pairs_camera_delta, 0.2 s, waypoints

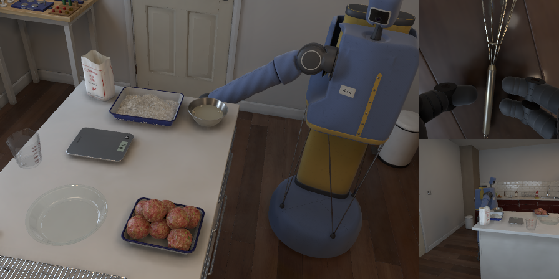R -38 409 2495, -5 77 64, 83 39 -40, 28, tips 0 -26 158, 15 25 160, -15 24 160. Base. Camera 1890, 6 -78 -62

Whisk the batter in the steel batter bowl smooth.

position x=+0 y=+1 z=+2 rotation rx=+0.0 ry=-0.2 rz=+0.2 grip=+1 thumb thumb_x=+0 thumb_y=-1 thumb_z=+0 index index_x=+0 index_y=+0 index_z=+1 middle middle_x=+0 middle_y=+0 middle_z=+1 | base forward=+0 left=+0 turn_left=+0.0
